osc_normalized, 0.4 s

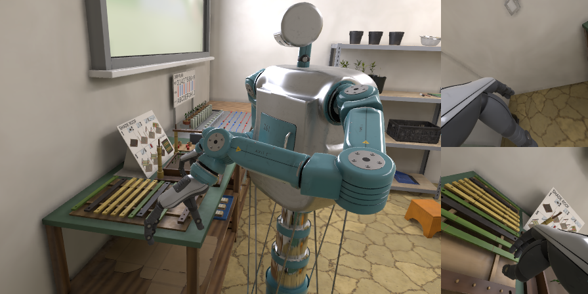R 288 -381 904, 0 -2 -100, 58 -81 1, 28, tips 15 26 124, 21 68 126, 4 68 125. L 514 211 1052, 0 0 -100, -100 0 0, 96, tips 15 12 123, 21 -106 124, 4 -106 125. Base. Camera 677 797 1456, -39 -86 -32, -91 41 3

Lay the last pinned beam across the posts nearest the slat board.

[0.080, 0.490, -0.178, 0.009, 0.010, 0.421, 0.43, 0.000, 0.000, 0.000, 0.000, 0.000, 0.000, 0.000, 0.000, 0.000, 0.000, 0.000, 0.000, 0.000, 0.000, 0.000, -1.00, 0.000, 0.000, 0.000, 0.000, 0.000, 0.000, 0.000, 0.000, 0.000, 0.000, 0.000, 0.000]
